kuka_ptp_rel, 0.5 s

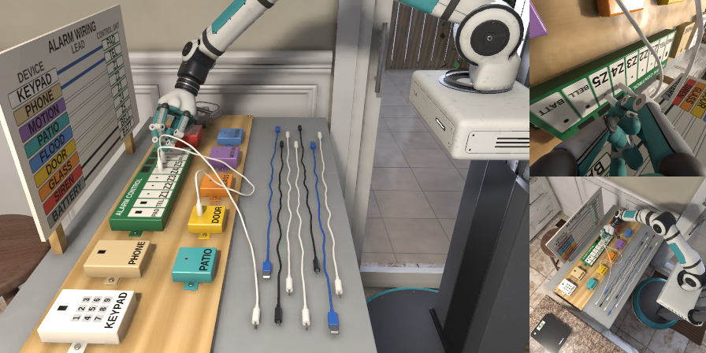R joints 16 59 73 55 54 -75, 765 -31 924, 31 60 -74, 83 21 52, 15, tips 0 32 88, 6 -1 142, -1 -7 126, -4 6 142, 17 5 105. Torso joints 734. Base. Camera 472 915 1377, 4 -87 -49, -100 -4 -1

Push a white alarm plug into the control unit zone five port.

PTP_REL {A1 0.23, A2 1.34, A3 -0.25, A4 0.54, A5 -0.47, A6 -1.19}
GRIP(17.7)
